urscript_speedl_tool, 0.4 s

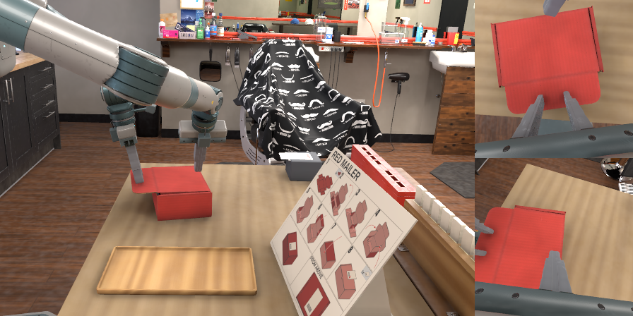R -102 469 1359, -11 89 45, 97 1 22, 0. L -277 497 1339, 20 98 5, 24 0 -97, 44. Base. Camera 594, 1 31 95, 100 -3 0

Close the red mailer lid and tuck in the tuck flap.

speedl(in_tool([-0.007, 0.002, 0.055, 0.00, 0.00, 0.00]), a=5) # right
rq_move(255) # right
speedl(in_tool([0.000, -0.001, 0.000, 0.00, 0.00, 0.00]), a=5) # left
rq_move(167) # left
set_base([0.000, 0.000, 0.000])
